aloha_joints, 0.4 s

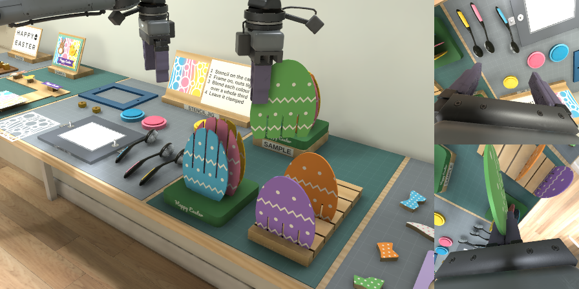R joints 88 5 -119 100 -63 -6 19, 367 -7 231, -1 -2 -100, -27 -96 3, 6. L joints -29 -4 9 131 7 -101 -17, 254 299 204, 0 0 -100, 0 100 0, 94. Torso joints 773. Base. Camera 14 -620 491, 36 81 -46, 92 -39 1
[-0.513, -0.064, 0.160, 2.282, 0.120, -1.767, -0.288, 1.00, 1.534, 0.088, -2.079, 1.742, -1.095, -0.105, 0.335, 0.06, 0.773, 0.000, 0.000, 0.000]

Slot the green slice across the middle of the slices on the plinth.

[-0.513, -0.063, 0.159, 2.286, 0.120, -1.771, -0.287, 1.00, 1.625, 0.063, -2.069, 1.930, -1.103, -0.103, 0.222, 0.00, 0.771, 0.000, 0.000, 0.000]
